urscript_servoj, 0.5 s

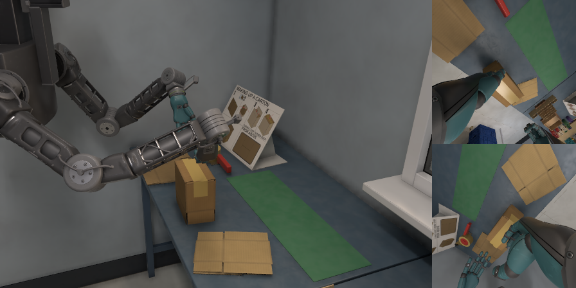R joints 53 20 -25 68 83 -104 103, 602 -103 1124, -27 96 -11, 8 -9 -99, 54, tips 15 13 125, 21 81 125, 4 82 126, -12 81 121. L joints 25 13 -8 108 58 -98 136, 549 81 1109, 27 -96 -10, -2 -11 99, 30, tips 55 -104 75, 27 -144 97, 5 -153 101, -17 -141 103. Torso joints 428. Base. Camera 628 -1300 1652, 1 91 -41, 100 -1 1
servoj([0.9264, 0.3566, -0.4278, 1.1844, 1.4512, -1.8190, 1.8030]) # right
rq_move(112) # right
set_thumb([0.015, 0.013, 0.125]) # right
set_index([0.021, 0.081, 0.125]) # right
set_middle([0.004, 0.082, 0.126]) # right
set_ring([-0.012, 0.081, 0.121]) # right
servoj([0.4307, 0.2201, -0.1333, 1.8935, 1.0113, -1.7046, 2.3734]) # left
rq_move(176) # left
set_thumb([0.055, -0.104, 0.075]) # left
set_index([0.027, -0.144, 0.097]) # left
set_middle([0.005, -0.153, 0.101]) # left
set_ring([-0.017, -0.141, 0.103]) # left
set_torso([0.428])
set_base([0.000, 0.000, 0.0000])

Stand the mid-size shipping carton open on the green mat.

servoj([0.9282, 0.3558, -0.4286, 1.1816, 1.4514, -1.8207, 1.8013]) # right
rq_move(113) # right
set_thumb([0.015, 0.012, 0.125]) # right
set_middle([0.004, 0.082, 0.125]) # right
set_ring([-0.017, -0.145, 0.097]) # left
set_base([-0.002, -0.001, -0.0110])
